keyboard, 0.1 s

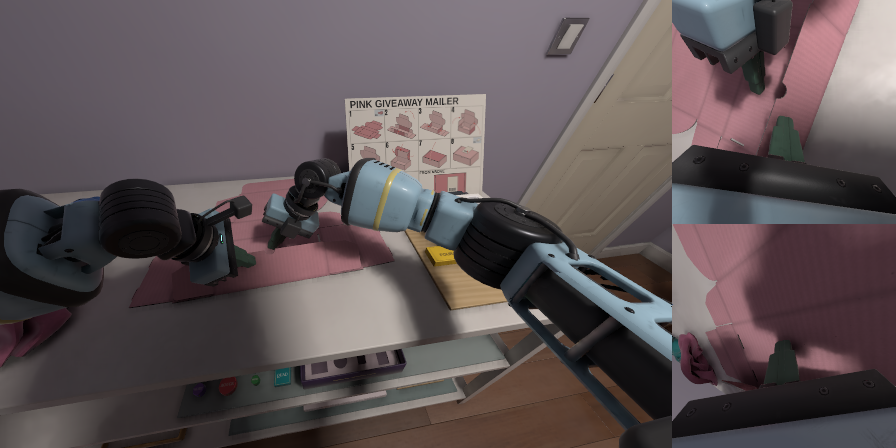R -150 380 381, -56 83 -1, 82 56 13, 0. L -176 344 295, 25 87 44, 33 35 -88, 0. Base. Head -9 40. Camera 395, 0 64 77, 100 0 0

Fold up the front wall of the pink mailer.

L> d2 r10 s10
